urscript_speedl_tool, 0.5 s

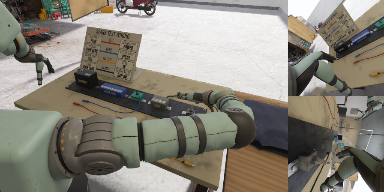R 221 496 695, 1 63 78, -97 -19 17, 81, tips 13 -11 103, 18 89 104, 3 90 105. L -393 352 638, -1 100 0, -3 0 -100, 81, tips 13 10 103, 18 -89 104, 3 -90 105. Base. Camera 572, 1 57 82, 100 -1 0

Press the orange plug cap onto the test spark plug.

speedl(in_tool([0.098, -0.051, -0.142, 0.07, 1.25, -0.12]), a=5) # right
rq_move(0) # right
set_thumb([0.000, 0.000, 0.000]) # right
set_index([0.000, 0.000, 0.000]) # right
set_middle([0.000, 0.000, 0.000]) # right
speedl(in_tool([-0.001, -0.001, 0.000, 0.00, 0.00, 0.00]), a=5) # left
rq_move(0) # left
set_thumb([0.000, 0.000, 0.000]) # left
set_index([0.000, 0.000, 0.000]) # left
set_middle([0.000, 0.000, 0.000]) # left
set_base([0.000, 0.000, 0.000])
